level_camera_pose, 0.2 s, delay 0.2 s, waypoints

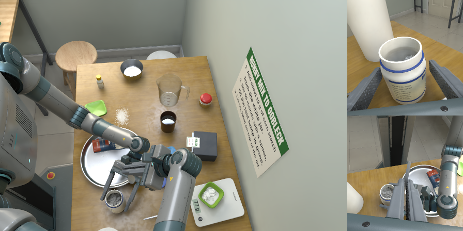R -104 899 301, -68 71 16, 22 0 97, 5. L -176 1185 256, -36 43 -82, -92 0 40, 98. Base. Camera 1237, 5 87 50, 100 -6 0
R474725325432571516522500597005 L456796314464543418408500540098 B500500500

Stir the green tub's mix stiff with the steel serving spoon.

R474725325432571516522500597000 L470789327464544418408500540098
